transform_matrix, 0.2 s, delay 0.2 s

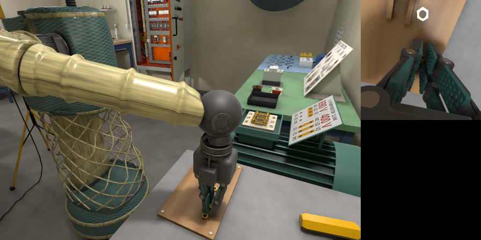R 879 -395 28, 0 0 -100, 100 -3 0, 8. Base. Camera 978 -737 420, -41 79 -44, 89 45 -3
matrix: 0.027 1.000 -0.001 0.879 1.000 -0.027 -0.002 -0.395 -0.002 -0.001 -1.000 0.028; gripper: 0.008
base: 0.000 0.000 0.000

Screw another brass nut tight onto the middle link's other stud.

matrix: -0.142 0.990 0.001 0.885 0.990 0.142 -0.007 -0.356 -0.007 0.000 -1.000 0.063; gripper: 0.000
